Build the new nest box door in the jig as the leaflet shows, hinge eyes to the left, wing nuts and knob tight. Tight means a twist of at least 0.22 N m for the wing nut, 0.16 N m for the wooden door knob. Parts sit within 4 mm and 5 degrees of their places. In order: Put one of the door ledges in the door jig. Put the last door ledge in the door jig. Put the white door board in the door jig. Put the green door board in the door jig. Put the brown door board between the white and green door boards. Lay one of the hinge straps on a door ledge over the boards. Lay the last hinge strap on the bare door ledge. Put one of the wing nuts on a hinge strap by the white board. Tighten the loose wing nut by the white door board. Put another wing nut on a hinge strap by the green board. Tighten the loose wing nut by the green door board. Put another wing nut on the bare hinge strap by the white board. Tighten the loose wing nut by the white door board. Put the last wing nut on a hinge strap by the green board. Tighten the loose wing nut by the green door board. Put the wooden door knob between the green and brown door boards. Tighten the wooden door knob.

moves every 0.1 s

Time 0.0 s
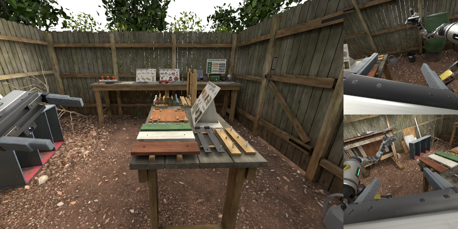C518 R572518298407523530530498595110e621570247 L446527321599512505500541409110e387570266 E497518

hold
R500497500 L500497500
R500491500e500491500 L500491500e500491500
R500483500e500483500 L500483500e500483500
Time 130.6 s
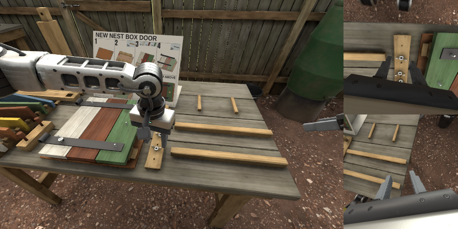C542 R592571318480579559595500531044e626549221 L486595321500600500405500531046e415530311 E512542

L498518505500496500500
L499521504500497500500
L500518502501498500500
L500511501
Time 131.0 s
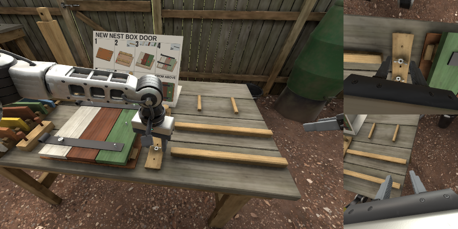C542 R592571318480579559595500531044e626549221 L486603323500600500404500526046e416534312 E512542

hold
L500500500
L500500500500500500460
L500500500500500500460
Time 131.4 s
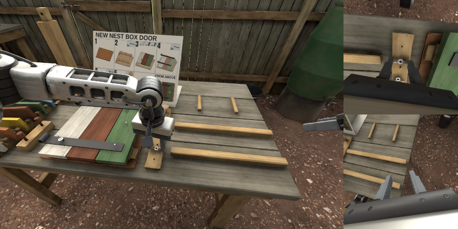C542 R592571318480579559595500531044e626549221 L486604323500600501404500526035e416534312 E512542

L500500500500500500463
hold
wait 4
L500492500500497500500
L500484500500492500500
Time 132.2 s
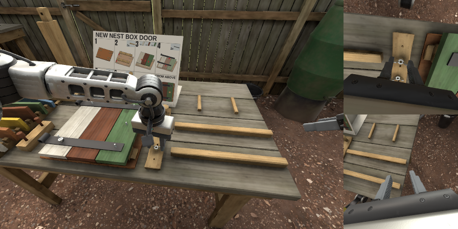C542 R592571318480579559595500531044e626549221 L486601323500600501403500523034e416534312 E512542

L500480500500481500500
L500481500500470500500
L500482500500464500500e501490500
L500482500500462500500e501489500
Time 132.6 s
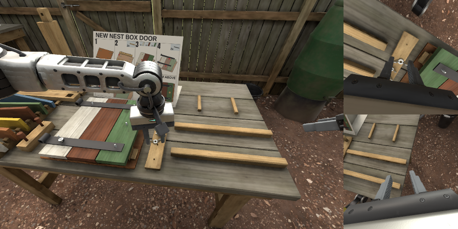C542 R592572318480579559595500531044e626550221 L486594323500600501402500479034e415531311 E512542

Re500502500 L500481500500462500500e500490500
L499482500500462500500e500491499
L497484500499461500500
L493487499500459500500
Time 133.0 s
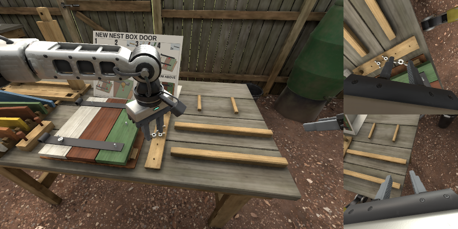C542 R592571318480578559595500531044e626549221 L485586323499600500430500429034e414526311 E512542

L487493499500457500500
L482496499500456500500
L479499498500455500500
L478500498500454500500e482498489
